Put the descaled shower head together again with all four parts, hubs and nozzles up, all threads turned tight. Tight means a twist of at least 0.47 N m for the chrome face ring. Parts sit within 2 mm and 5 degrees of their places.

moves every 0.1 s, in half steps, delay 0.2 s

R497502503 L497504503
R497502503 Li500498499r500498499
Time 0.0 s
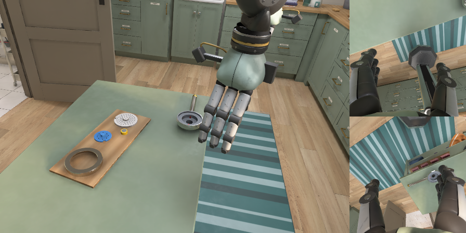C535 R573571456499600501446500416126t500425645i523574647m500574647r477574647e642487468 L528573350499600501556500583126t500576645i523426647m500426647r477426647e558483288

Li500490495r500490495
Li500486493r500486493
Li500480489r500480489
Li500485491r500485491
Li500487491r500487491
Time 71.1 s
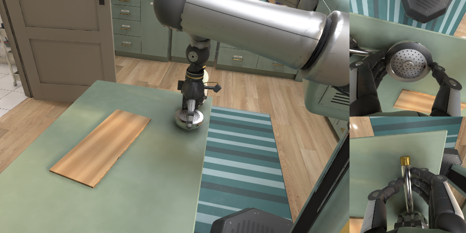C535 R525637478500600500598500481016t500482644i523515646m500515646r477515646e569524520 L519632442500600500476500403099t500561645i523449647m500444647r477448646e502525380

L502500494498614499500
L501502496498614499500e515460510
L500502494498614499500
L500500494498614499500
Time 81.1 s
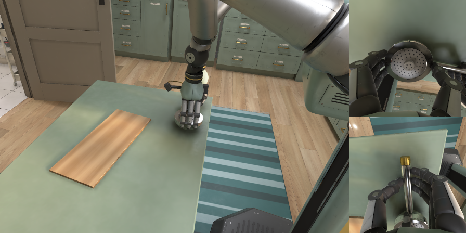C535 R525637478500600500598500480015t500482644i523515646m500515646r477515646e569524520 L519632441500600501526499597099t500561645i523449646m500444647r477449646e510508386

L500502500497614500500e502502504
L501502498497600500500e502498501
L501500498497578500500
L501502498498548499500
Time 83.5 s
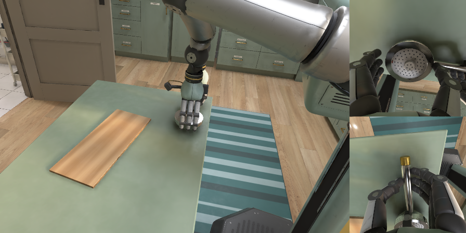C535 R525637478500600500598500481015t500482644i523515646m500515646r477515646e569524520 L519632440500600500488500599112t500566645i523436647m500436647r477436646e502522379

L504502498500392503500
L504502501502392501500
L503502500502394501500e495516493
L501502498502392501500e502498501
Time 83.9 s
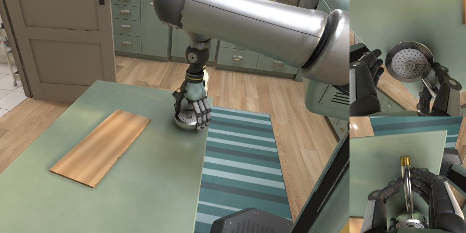C535 R525637478500600500598500481015t500482644i523515646m500515646r477515646e569524520 L519632441500600500419500559112t500566645i523436647m500436647r477436646e500528378

L503500500502392501500
L503500500502392501500e502496501
L501502498502394501500e502494501
L502500501500392503500e503488505
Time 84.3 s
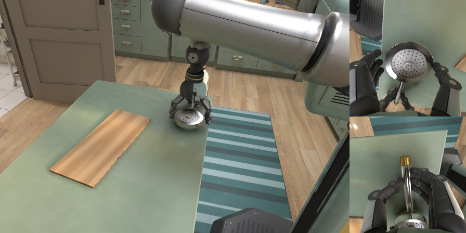C535 R525637478500600500598500481015t500482644i523515646m500515646r477515646e569524520 L519632441500600500402500481112t500566645i523436647m500436647r477436646e500529377

L500502500502392501500e500498500
L500502500502394501500e502494501
L500502497502392501500e502496501
L498500499502392501500e502496501
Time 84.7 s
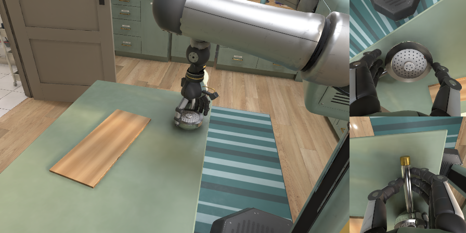C535 R525637478500600500598500481015t500482644i523515646m500515646r477515646e569524520 L519632441500600500446500416112t500566645i523436647m500436647r477436646e500529378

L498500499502396501500e498494496
L500502497502414501500
L500502497502440501500
L500502497500468500500
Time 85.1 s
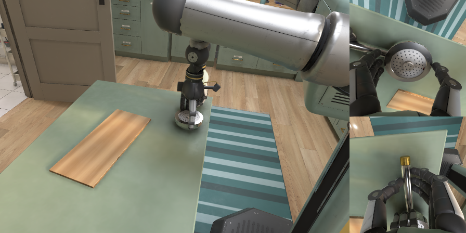C535 R525637478500600500598500481015t500482644i523515646m500515646r477515646e569524520 L519632442500600500521500402112t500566645i523436647m500436647r477436646e500530378

hold
hold
Lt500499500i500502500m500502500r500502500
Lt500495500i500505500m500505500r500506500
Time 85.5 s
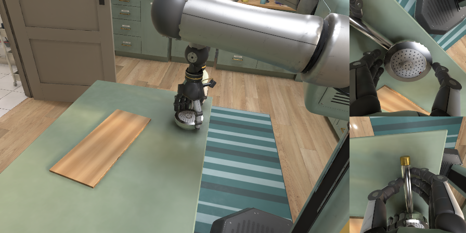C535 R525637478500600500598500481015t500482644i523515646m500515646r477515646e569524520 L519632442500600500541500409111t500565645i523437647m500437647r477437646e500531378

L501500498i500505500m500505500
Li500505500m500505500r500506500
Lt500501500i500505500m500505500r500506500
Lt500503500i500505500m500505500r500506500
Li500505500m500501500r500506500
Lt500501500i500505500m500499500r500506500
Li500506500r500501500
Li500506500
Lt500495500i500501500m500501500r500502500
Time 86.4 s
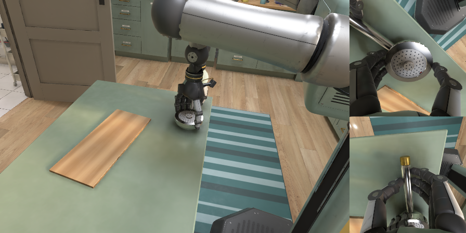C535 R525637478500600500598500481015t500482644i523515646m500515646r477515646e569524520 L519632442500600500540500409105t500564645i523448646m500442646r477447646e500531378

Lt500483502i500507501m500508501r500508501
Lt500470500i500513500m500515501r500515500
Lt500462499i500520500m500519501r500521500
L501502498500502500500
L501502498500522500500t500463497i500522499m500520500r500523499
L503502497500548500500i500521499r500522499e503478503
L503502497500578500500t500463498
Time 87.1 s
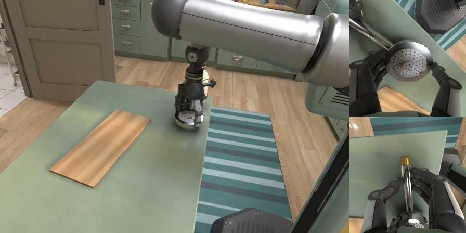C535 R525637478500600500598500481015t500482644i523515646m500515646r477515646e569524520 L519632442500600500534500406099t500561645i523449647m500444647r477448646e500531378

L503502497498602499500
L503502497498610499500e509464508
L502502494498612499500
L502502494498614499500e514460512
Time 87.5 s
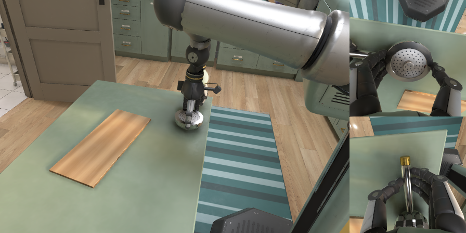C535 R525637478500600500598500481015t500482644i523515646m500515646r477515646e569524520 L519632442500600500466500406099t500561645i523449646m500444646r477448646e501525379

L502502494497616497500
L502502494497612500500
L501502496498612499500e516462512
L500502494498614499500
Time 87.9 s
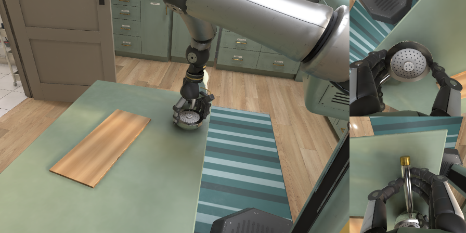C535 R525637478500600500598500481015t500482644i523515646m500515646r477515646e569524520 L519632441500600500407500464099t500561645i523449646m500444646r477448646e504518382

L500502494498614499500
L500502494498614499500e523464517
L498502493497612500500
L498500496497612500500e512480508
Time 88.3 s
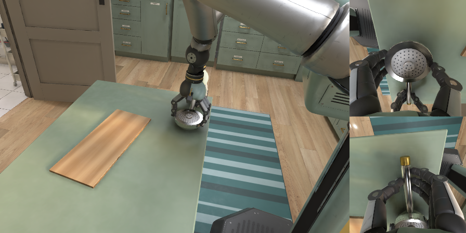C535 R525637478500600500598500481015t500482644i523515646m500515646r477515646e569524520 L519632441500600500412500547099t500561645i523449647m500444646r477448646e508511385

L498500496498612499500e503494500
L498502496497614497500e501494498
L498502496497614497500e503494500
L500500497498614499500e504494501
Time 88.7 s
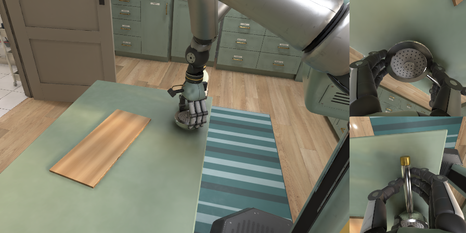C535 R525637478500600500598500481015t500482644i523515646m500515646r477515646e569524520 L519632441500600500477500597099t500561645i523449647m500445647r477449646e510508386

L500500497497612500500e497502497
L498502499497598500500e493510496
L498502499497582500500
L500500497497564500500e505496504
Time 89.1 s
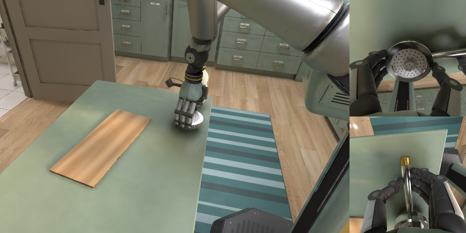C535 R525637478500600500598500480015t500482644i523515646m500515646r477515646e569524520 L519632441500600501555499583099t500561645i523449647m500445646r477449646e509509385

L500500497497548500500e497506497
L500502497497538500500
L500502497499534502500
L501500498500530500500
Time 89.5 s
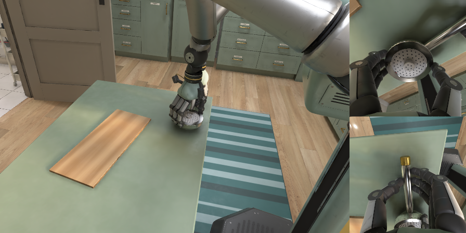C535 R525637478500600500598500480015t500482644i523515646m500515646r477515646e569524520 L518632441500600500584500555099t500561645i523449647m500445646r477449646e509510385

L503500497500524500500
L503502497499514502500
hold
L503500497500504500500
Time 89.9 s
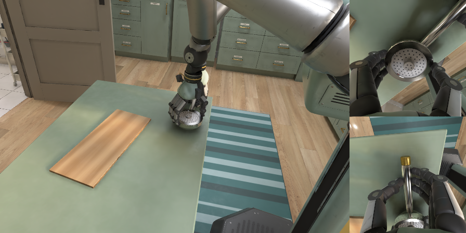C535 R525637478500600500598500480015t500482644i523516646m500515646r477515646e569524520 L518632441500600500591500541099t500561645i523449647m500445646r477449646e510509386

hold
hold
L503502497500518500500e500496497
L504500498500534500500e494508495
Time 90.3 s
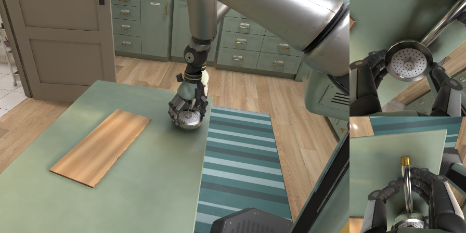C535 R525637478500600500598500480015t500482644i523516646m500515646r477515646e569524520 L518632441500600500592500540099t500561645i523449647m500445646r477449646e510509386

L504500498498536499500
L503502497498530499500
L505502497500520500500
Rt500526488i500482493m500482492r500485495
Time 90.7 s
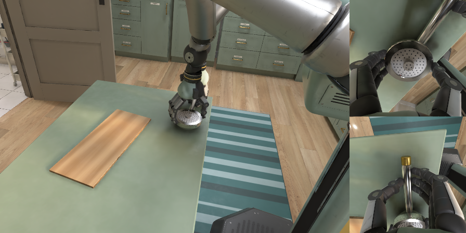C535 R526637478500600500598500480015t500482644i523516646m500515646r477515646e569524520 L517632441500600500598500521099t500561645i523449646m500444646r477449646e509510386

hold
hold
Rt500513495i500491497m500491496r500492497 L505500497t500481501i500511500m500510501r500510500
R497498500t500500499i500499500m500499500r500500499 L507498498t500499500i500500501m500500501r500500501
Rt500499500i500501500m500501500 Lt500501500i500499500m500499500r500499500
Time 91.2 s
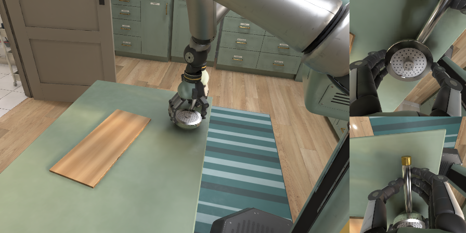C535 R526637478500600500598500480016t500482644i523517646m500516646r477515646e570524520 L518632441500600500598500519099t500561645i523448646m500444646r477449646e509510386

R500498497r500501500 L504498498
R501498496t500500499i500501500m500501500 L501496498t500501500i500501500m500500499r500499500
R501496496t500499500i500501500r500501500 L501496498t500501500i500501500r500499500
R500490497t500495500i500505500m500505500r500505500 L501492498t500504500i500496500m500496500r500495500
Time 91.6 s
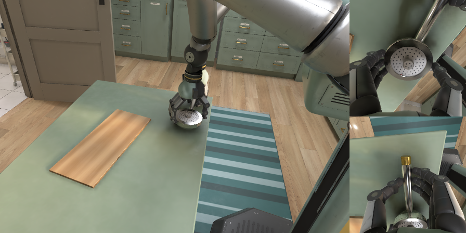C535 R525637478500600500598500480020t500480645i523518647m500517647r477517646e570523520 L518632441500600500599500517104t500563644i523445646m500442646r477447646e509509386

R501484498t500491501i500508500m500509500r500509500 L501486498t500505500i500491500m500492501r500490500
R503472497t500488500i500511500m500512500r500512500e505474497 L503478497t500506500i500487500m500489501r500488500
R500458497t500490500i500510500m500511500r500511500e510464498 L503468497t500506500i500488500m500491500r500488500
R500438497t500493500e517458502 L501448498t500503501i500493500
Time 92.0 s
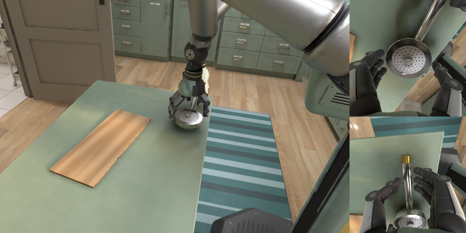C535 R525633478500600500598500480034t500474645i523525647m500525647r477524647e571521520 L518629441500600500599500516116t500568644i523438647m500434647r477439647e510507385

R503422497e523450501 L501432498i500498500m500499500
R501416498r500502500 L503428497m500501500
R501420498i500501500 L503432497
R500442497 L501450498
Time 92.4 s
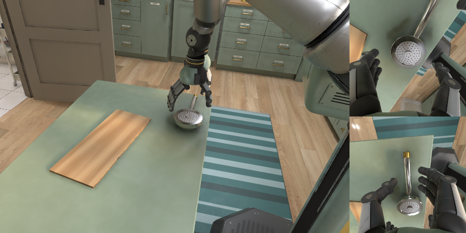C535 R525617478499600500598501481047t500467645i523531647m500532647r477531647e575511521 L518615441500600500599500516123t500571645i523431646m500430646r477431647e512497380

R500464497 L500470497
R501484498 L500488497
hold
hold
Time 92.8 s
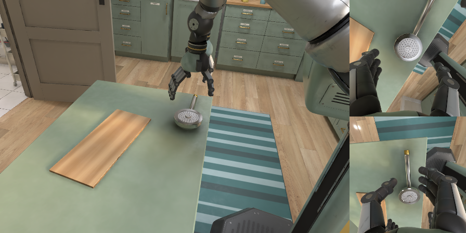C535 R525607478500600500598500481047t500467645i523532647m500532647r477532646e578507521 L518607441500600500599500516122t500571645i523431647m500431647r477431647e514493378

hold
hold
hold
L501500498
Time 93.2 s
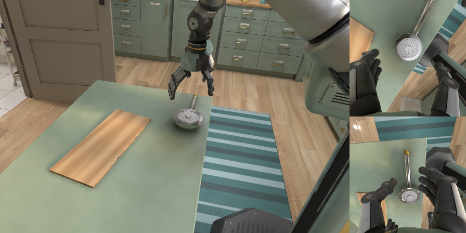C535 R525607478500600500598500481047t500467645i523532647m500532647r477532646e578506521 L518607441500600500599500516122t500571645i523431647m500431647r477431647e514493378

hold
hold
hold
hold
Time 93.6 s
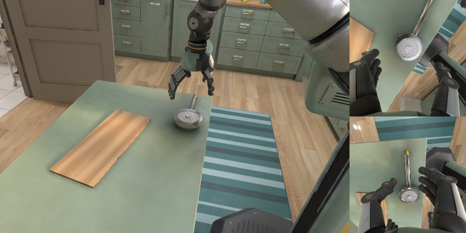C535 R525607478500600500598500481047t500467645i523532647m500532647r477532646e578507521 L518607441500600500599500516122t500571645i523431647m500431647r477431647e514493378

done
